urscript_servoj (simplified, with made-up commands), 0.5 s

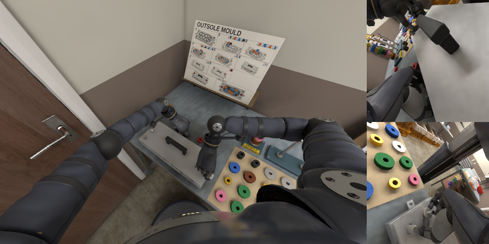R joints 50 55 -80 121 97 -77 -103, 281 -154 51, 8 17 -98, -93 36 -1, 13, tips 18 27 107, 18 65 107, 6 45 65, -10 42 57, -22 41 52. L joints 62 -6 -80 37 104 -73 -111, 521 -114 -2, 13 -16 -98, 77 64 0, 13, tips 17 -25 107, 18 -62 108, 6 -44 67, -10 -40 59, -21 -40 54. Torso joints 726. Base. Head -14 52. Camera 123 -19 630, 60 -15 -79, -25 -97 0
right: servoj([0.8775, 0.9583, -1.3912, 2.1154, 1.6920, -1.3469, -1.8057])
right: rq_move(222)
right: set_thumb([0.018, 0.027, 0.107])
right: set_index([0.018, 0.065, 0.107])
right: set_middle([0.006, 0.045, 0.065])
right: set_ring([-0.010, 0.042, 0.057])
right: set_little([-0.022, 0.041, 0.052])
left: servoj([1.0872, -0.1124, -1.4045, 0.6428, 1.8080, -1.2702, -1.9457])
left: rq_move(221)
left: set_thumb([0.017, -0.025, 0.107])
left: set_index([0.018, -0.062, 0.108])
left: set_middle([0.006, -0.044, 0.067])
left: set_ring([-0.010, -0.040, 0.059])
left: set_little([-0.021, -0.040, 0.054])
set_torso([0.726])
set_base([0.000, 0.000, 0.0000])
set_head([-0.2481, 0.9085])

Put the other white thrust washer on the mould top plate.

right: servoj([0.8906, 0.9613, -1.3827, 2.1330, 1.7050, -1.3623, -1.7946])
right: rq_move(193)
right: set_thumb([0.017, 0.017, 0.107])
right: set_index([0.017, 0.075, 0.107])
right: set_middle([0.006, 0.044, 0.067])
right: set_ring([-0.010, 0.042, 0.059])
right: set_little([-0.022, 0.041, 0.054])
left: servoj([1.1807, 0.0344, -1.4084, 0.9219, 1.8474, -1.3058, -1.7761])
left: rq_move(226)
left: set_thumb([0.017, -0.025, 0.106])
left: set_index([0.018, -0.059, 0.107])
left: set_middle([0.006, -0.044, 0.066])
left: set_ring([-0.011, -0.042, 0.059])
left: set_little([-0.021, -0.041, 0.053])
set_head([-0.2467, 0.9076])
